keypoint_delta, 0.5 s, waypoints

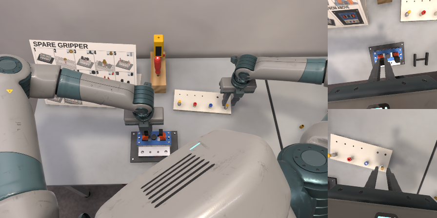R 289 979 519, 0 100 0, 100 0 3, 30. L -58 917 359, 0 100 1, 100 0 2, 14. Base. Camera 1053, 1 90 44, 100 -1 0

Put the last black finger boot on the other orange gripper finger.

R500500501500499499500499499 L500508501494500498506500498 B500500500
